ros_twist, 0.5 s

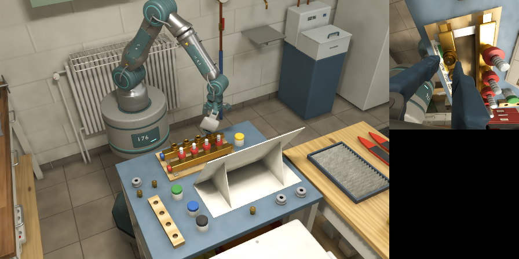R 397 241 966, -8 -15 -98, 88 -48 0, 31. Base. Camera 1512 -313 1973, -72 31 -63, 43 90 -5

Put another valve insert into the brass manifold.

twist: {linear: {x: 0.022, y: -0.127, z: 0.059}, angular: {x: 0.03, y: -0.02, z: -0.08}}
gripper: {position: 0.031}
cmd_vel: {linear: {x: 0.000, y: 0.000}, angular: {z: 0.000}}
